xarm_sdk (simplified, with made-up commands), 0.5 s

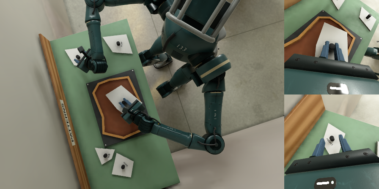R 544 -207 75, 32 -68 -65, -90 -44 2, 46. L 466 121 80, 19 -73 -66, -97 -25 -1, 18. Base. Camera 438 234 1154, -7 -9 -99, -86 51 1
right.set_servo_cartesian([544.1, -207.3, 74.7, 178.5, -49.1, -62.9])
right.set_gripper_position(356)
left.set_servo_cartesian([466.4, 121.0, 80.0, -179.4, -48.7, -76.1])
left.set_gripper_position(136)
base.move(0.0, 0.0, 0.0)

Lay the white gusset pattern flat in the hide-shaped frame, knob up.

right.set_servo_cartesian([544.1, -207.3, 74.6, 178.5, -49.0, -62.7])
left.set_servo_cartesian([454.8, 82.4, 63.0, -179.0, -48.8, -97.8])
left.set_gripper_position(5)
base.move(-0.2, 0.2, 0.0)
